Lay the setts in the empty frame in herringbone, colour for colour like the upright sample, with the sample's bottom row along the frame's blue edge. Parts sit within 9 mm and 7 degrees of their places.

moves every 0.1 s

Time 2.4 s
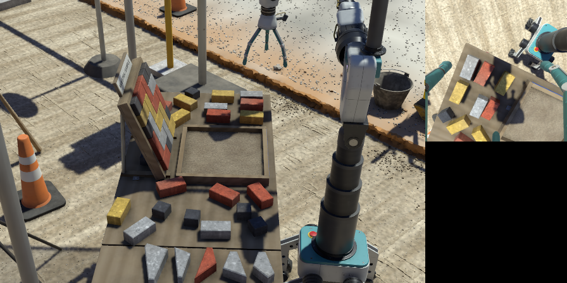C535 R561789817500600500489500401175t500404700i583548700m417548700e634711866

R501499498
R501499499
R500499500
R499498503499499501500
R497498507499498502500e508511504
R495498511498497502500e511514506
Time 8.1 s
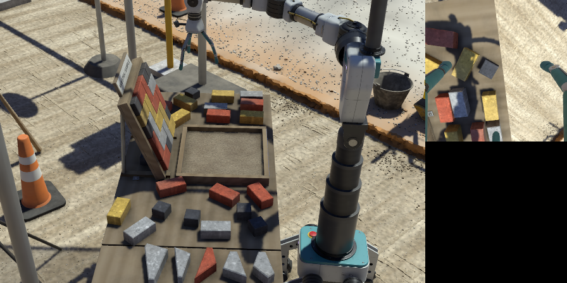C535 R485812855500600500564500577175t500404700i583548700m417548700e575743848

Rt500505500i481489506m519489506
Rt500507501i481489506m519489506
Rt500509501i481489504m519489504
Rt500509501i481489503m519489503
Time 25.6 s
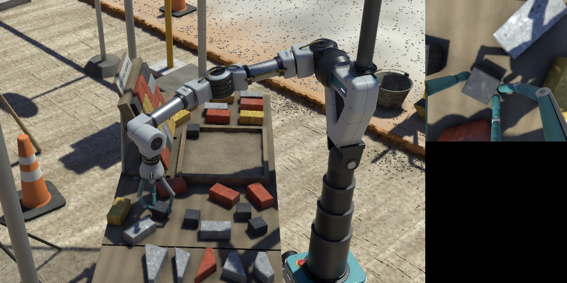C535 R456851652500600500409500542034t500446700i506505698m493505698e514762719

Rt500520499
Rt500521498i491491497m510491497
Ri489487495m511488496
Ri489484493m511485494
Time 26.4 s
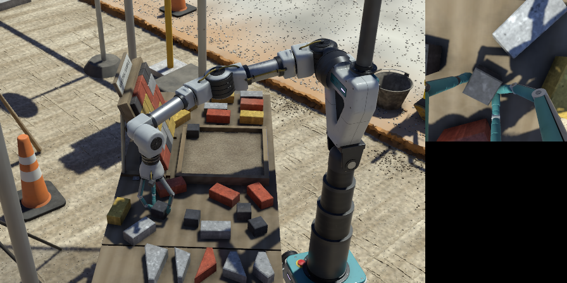C535 R455851652500600500409500542031t500445700i505502698m495502698e514762719

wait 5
R502498499
hold
hold
R502487499
R502474500
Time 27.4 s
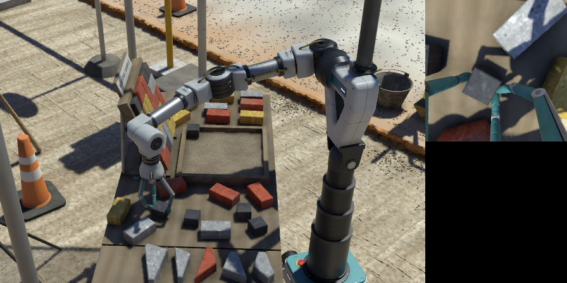C535 R455850652500600500409500542031t500444700i505501698m495501698e513762719

R503455503500499500500
R506443509
R511447526500497501500
R518459544500495501500
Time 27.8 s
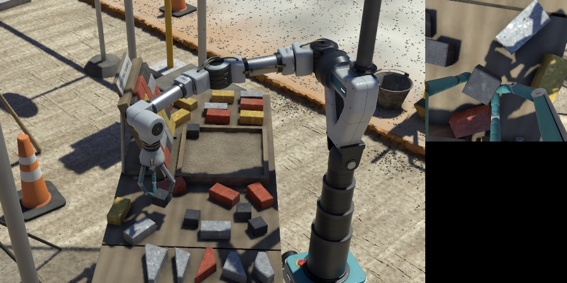C535 R457835654499600500409499541031t500444700i505501698m495501698e511754725

R523477561501493501500
R525488568501492501500
R525494570501492501500
R524496570500492501500
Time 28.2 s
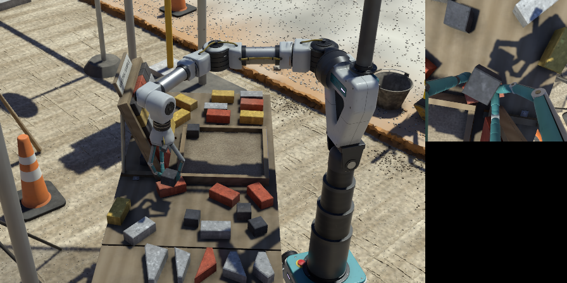C535 R463830675497600500406497533031t500444700i505501698m495501698e511751751

R523497571500492500500
R522497571500492500500
R521498571501492500500
R520498571501492501500
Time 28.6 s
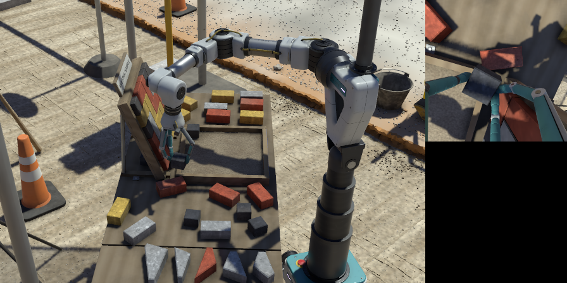C535 R470830698495600500403496524031t500444700i505501698m495501698e518750775

R518498571501492501500
R517497572501492501500
R516497572501492501500
R516497572501492501500e542496553
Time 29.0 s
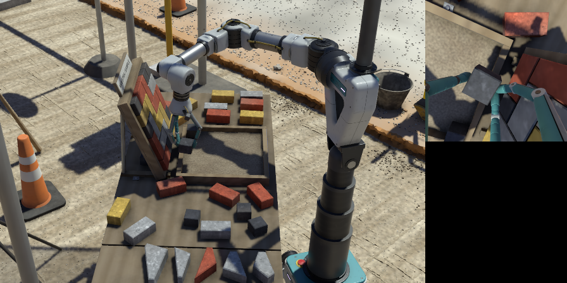C535 R475829722493600500401494515031t500444700i505501698m495501698e529750796

R515497572501492501500e544496549
R514497570501493501500e545496545
R512497563501493500500e541496538
R510498554501494500500
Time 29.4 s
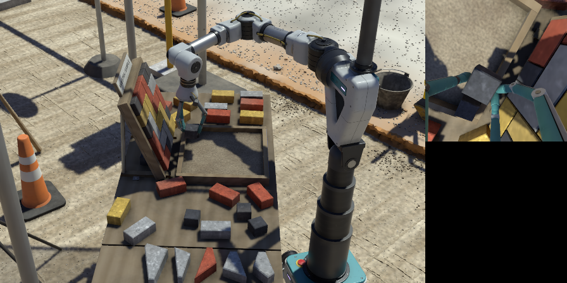C535 R479829745492600500401492507031t500444700i505501698m495501698e544748811

R507498535
hold
hold
hold
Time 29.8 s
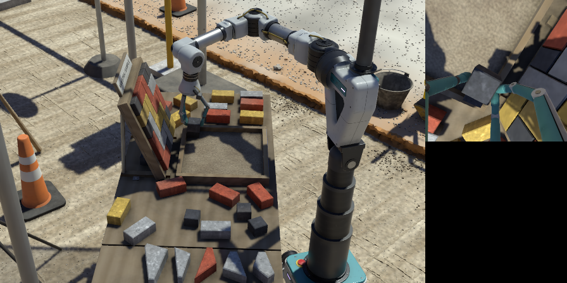C535 R480829754492600500400492503031t500444700i505501698m495501698e550748816

hold
hold
R501511499501501501500
R501523499
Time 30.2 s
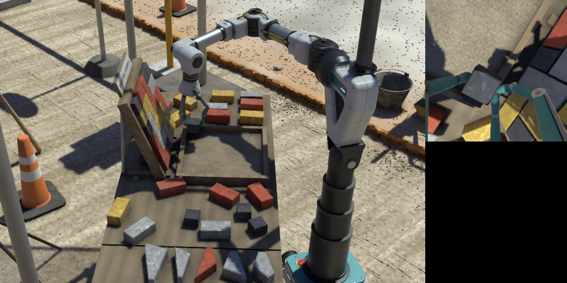C535 R480831754492600501400492503031t500444700i505501698m495501698e549748816

R501532500500501501500
R500531501
R498527503
R497522504
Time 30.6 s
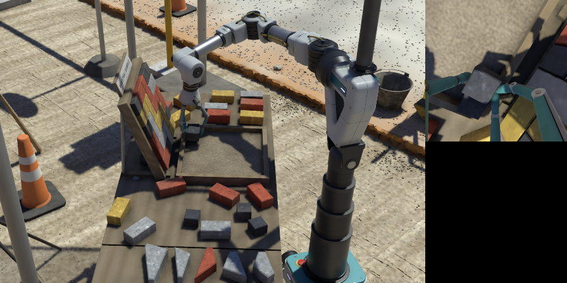C535 R480841755491600500400491504031t500444700i505501698m495501698e549751815

R497516503
R499510502
hold
hold
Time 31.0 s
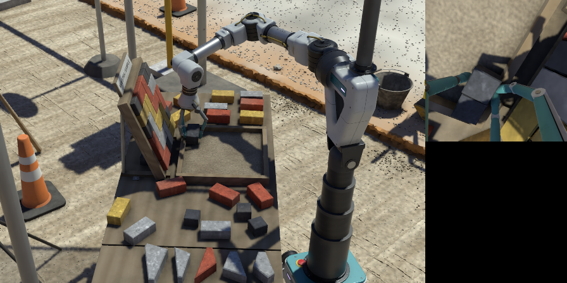C535 R479845756491600500400491504031t500444700i505501698m495501698e548752815

R502499499
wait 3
Rt500484499i509505499m491505499
Rt500480498i507504498m493504498
Rt500479498i507505498m493505498
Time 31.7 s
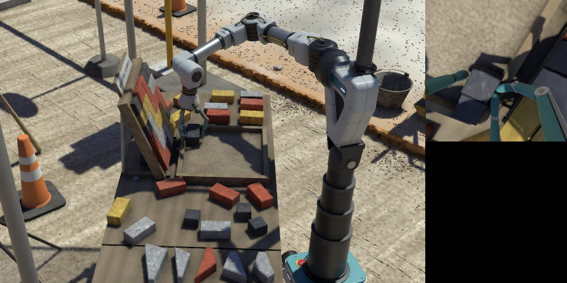C535 R479845756491600500400491504047t500431699i510503696m490503696e548752815

Rt500496500i505505502m495505502
R501499499t500508501i502503503m497503503
Rt500511501m499502503
Rt500507501i499500502
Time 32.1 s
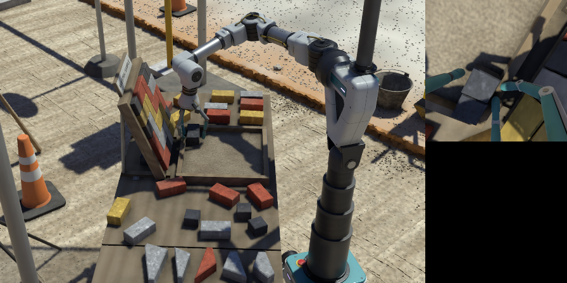C535 R479845756491600500400491504054t500432699i514508698m485508699e548752815

Rt500503501m501500501
hold
Rt500501500i499500500
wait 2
Ri499501500
Rm501500500
R500498500
R497497500
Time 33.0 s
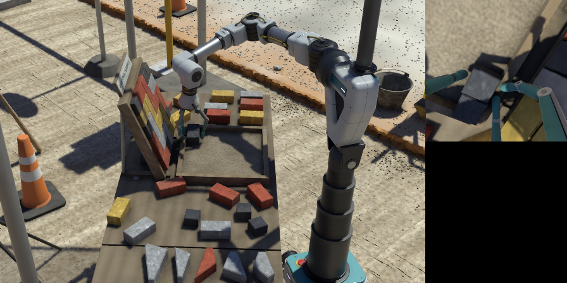C535 R479845756491600500400491504050t500435700i513508700m487508699e548752815

R494496499i500499500
R494495499
R496487500
R500474502500501501500
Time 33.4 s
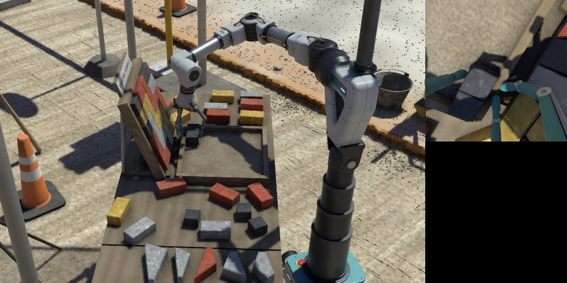C535 R477843756491600500400491504051t500434700i513507699m487508699e547752814

R509467512500506501500t500502500
R523472528499513500500t500503500
R535483543498520499500t500501500
R541492551498524498500t500499500m499500500
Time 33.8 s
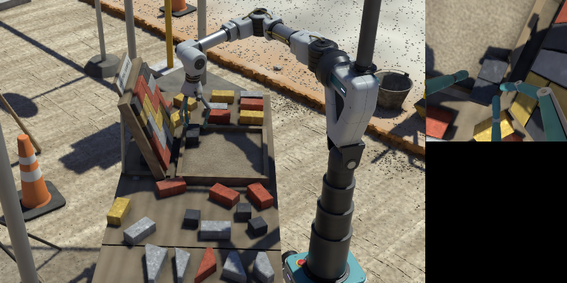C535 R483835765491600500402491519049t500436700i513507699m487508699e556750820

R543497553498525498500
R543499553498525498500
R543500553498525498500
R543499553498525498500
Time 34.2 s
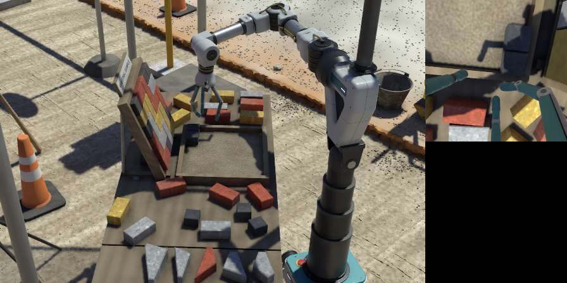C535 R495835780493600500410493542051t500435700i513507699m486508699e574748829

R543499553499525498500
R543500553499525498500
R543500553499526498500e557495510
R543500553499526499500
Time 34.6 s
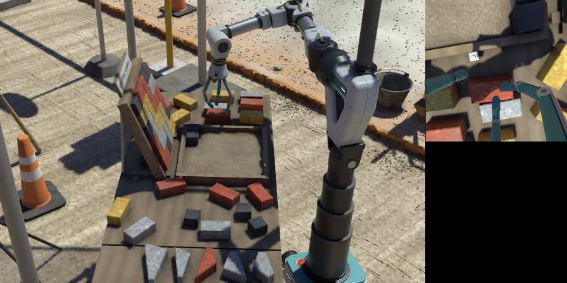C535 R511836800495600500428496569051t500435700i513507699m486508699e593745834

R543499553499525499500
R543500553499525498500
R543499553499525498500e549495499
R542500553499525498500e545497497
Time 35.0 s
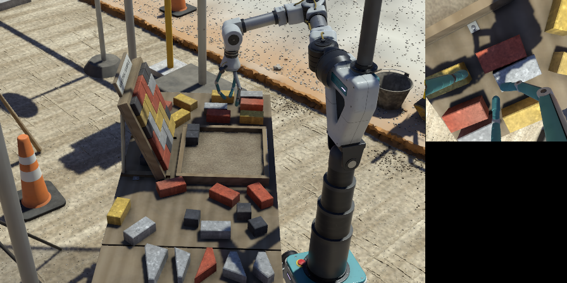C535 R524836818497600500450498587051t500435700i513507699m486508699e611743835

R543499553500525498500e543497496
R543500553500525498500e541496494
R542499553500526499500e538497493
R542500552500525499500e532497493
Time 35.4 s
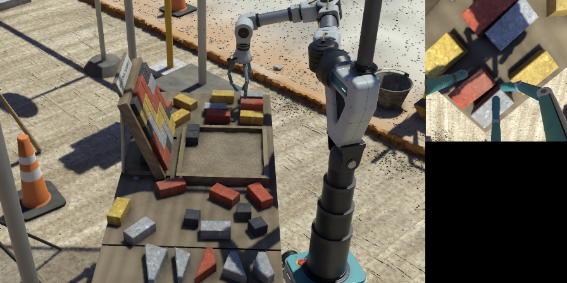C535 R538837836498600500477500597051t500435700i513507699m486508699e625742833

R539498550500524499500e527500494
R535498544500521498500
R527499532500516499500
R516499518
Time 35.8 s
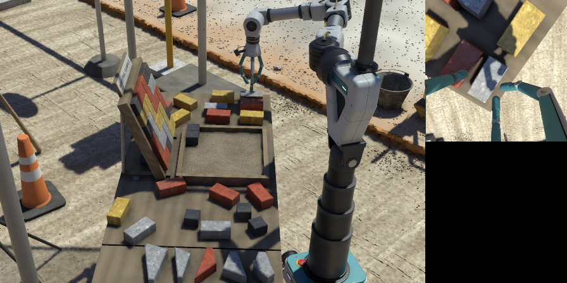C535 R549836850499600499499501600051t500435700i513507699m486508699e634741831

R507499507
hold
hold
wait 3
R499499498
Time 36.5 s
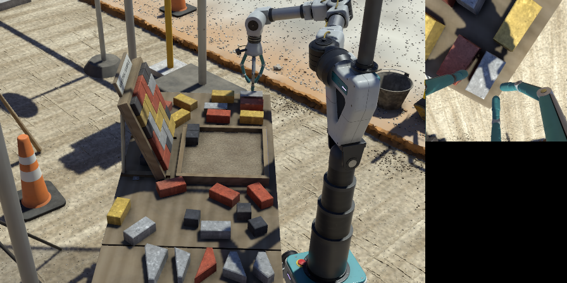C535 R550836851499600500501500600051t500435700i513507699m486508699e635741830

R498499498
R498499498
R498499498
hold
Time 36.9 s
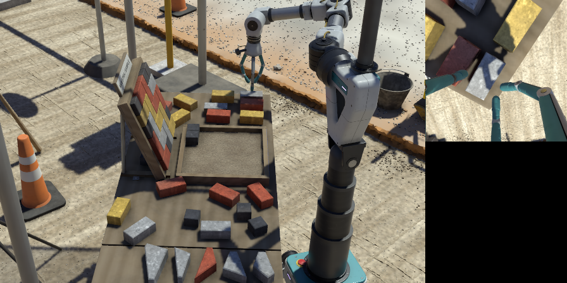C535 R549836851499600500501500600051t500435700i513507699m486508699e635741830

hold
hold
R500510499500501499500
R501522499
R501531499e487511504
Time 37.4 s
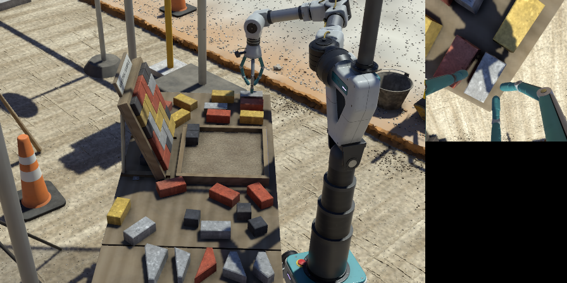C535 R549841851500600500502500600051t500435700i513507699m486508699e634741831

R500532499e490512503
R500527499e489512503
R500521499e492509502
R500512499
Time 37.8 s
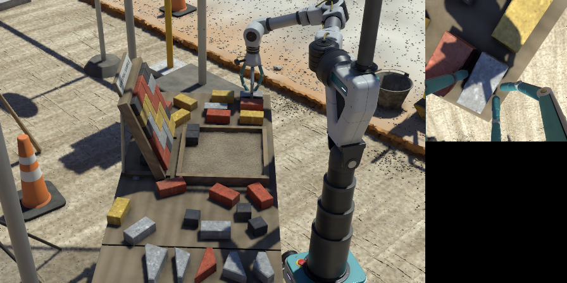C535 R549850851500600500502500600050t500436700i513507699m486508699e631744832

hold
Rt500499500
hold
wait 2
Rt500504500i487493497m511494499
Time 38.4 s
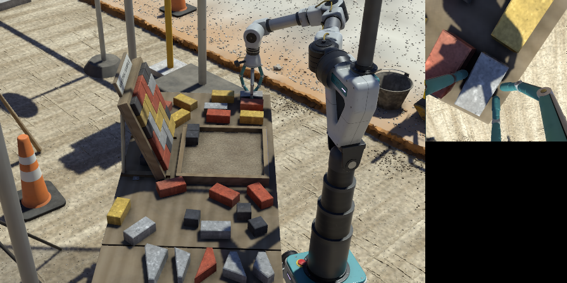C535 R549851851500600500502500600050t500435700i512507699m487508699e631745832

Rt500521500m513492497
Rt500521500
Rt500521499
Rt500521499i494495497m506496497
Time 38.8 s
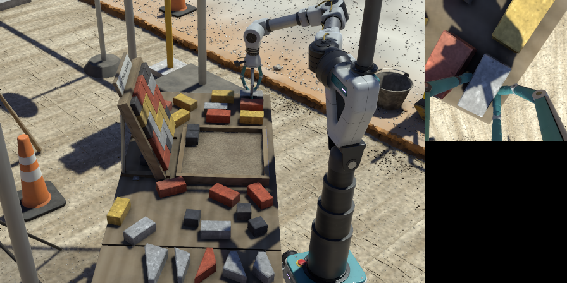C535 R549851851500600500502500600032t500447700i504505698m494505699e631745832

Rt500521498i491491494m511492494
Rt500521498i489486493m514487493
Ri489482492m513484492
Ri490479492m512482492
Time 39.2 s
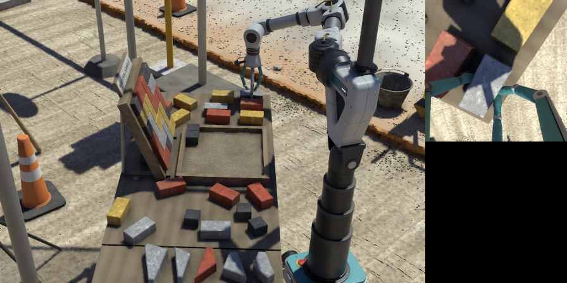C535 R549851851500600500502500600031t500448700i504505698m495506698e631745832

R500499498m510480492
hold
hold
R500488498
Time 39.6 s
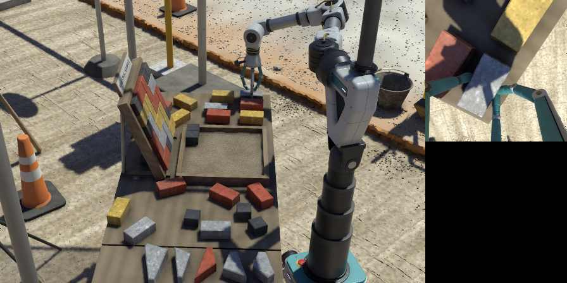C535 R549851851500600500502500600030t500446700i504503698m495503698e631745832

R500476497
R499459496500499500500e504493499
R496447492500497500500e507489498
R487446477500489502500e503492499
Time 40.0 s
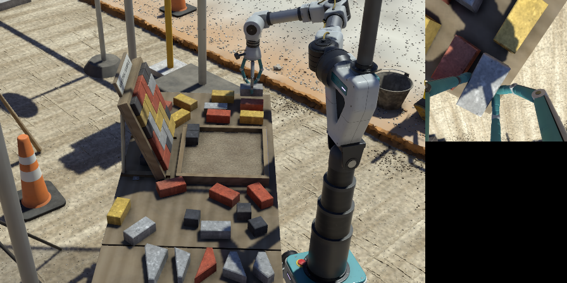C535 R549839850500600500500500600030t500445700i504502698m495502698e633742831

R478455460500481503500e495494501
R469470445501474504500e485500504
R464482437501470504500e477502506
R462490434501468504500e471504507
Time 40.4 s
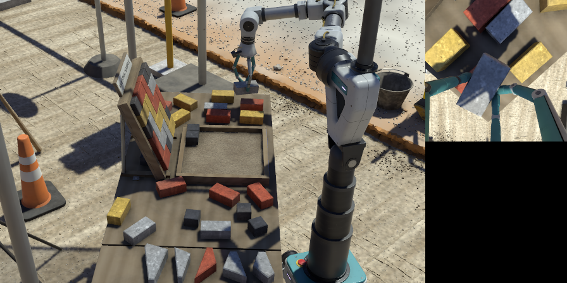C535 R539830833496600501472498596031t500445700i504502697m495502698e631740831

R462494433501468504500e467506508
R462495433502468504500e463506508
R462494433502468505500e457506506
R462495432502468505500e453506505
